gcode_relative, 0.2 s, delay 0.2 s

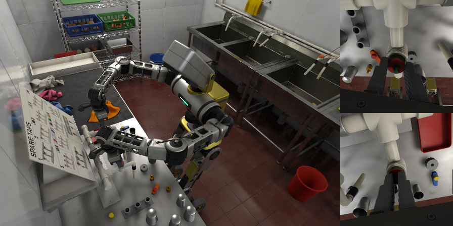R 504 -188 239, 0 0 -100, 1 -100 0, 8. L 505 82 233, -20 5 -98, -25 -97 0, 26. Base. Camera 643 662 1095, -41 -61 -68, -86 51 7

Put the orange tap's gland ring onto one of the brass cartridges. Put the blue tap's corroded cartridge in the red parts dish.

T1 G91 G1 X0.8 Y-11.9 Z15.5 A0.2 B0.1 C-4.0 S0.1
T2 G91 G1 X-18.5 Y13.8 Z10.2 A0.0 B0.0 C0.0 S0.0
